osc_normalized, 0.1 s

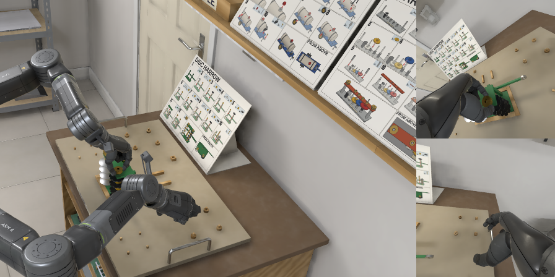R 563 -304 162, 14 40 -91, 94 -34 0, 69, tips 15 5 124, 24 89 125, 6 89 125, -10 41 66, -21 39 60. L 484 -54 153, 0 0 -100, -98 -22 0, 11, tips 17 -28 124, 15 -64 125, 7 -43 71, -10 -40 63, -21 -39 57. Base. Camera 64 -1255 1157, 43 71 -56, 88 -46 9

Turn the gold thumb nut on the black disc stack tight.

[0.000, 0.000, 0.000, 0.000, 0.000, 0.000, -0.45, 0.000, 0.000, 0.000, 0.000, 0.000, 0.000, 0.000, 0.000, 0.000, 0.000, 0.000, 0.000, 0.000, 0.000, 0.000, -0.001, -0.005, 0.000, -0.006, 0.002, -0.334, 1.00, -0.006, -0.015, -0.005, 0.000, 0.000, 0.000, 0.000, 0.000, 0.000, 0.000, 0.000, 0.000, 0.000, 0.000, 0.000, 0.000, 0.000, 0.000]
